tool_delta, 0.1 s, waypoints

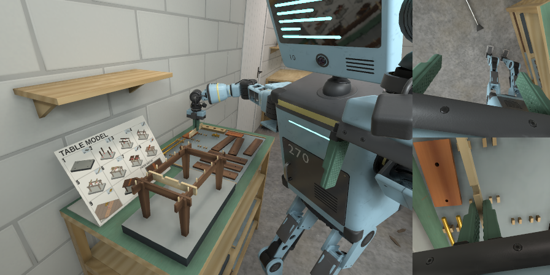R -56 534 1258, 0 100 0, 92 0 -38, 7. L 201 182 194, 0 100 0, -40 0 92, 110. Base. Camera 621, 1 43 90, 100 -1 0

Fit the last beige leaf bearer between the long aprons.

R435529471499499478493 L500500499500500500500 B500500500
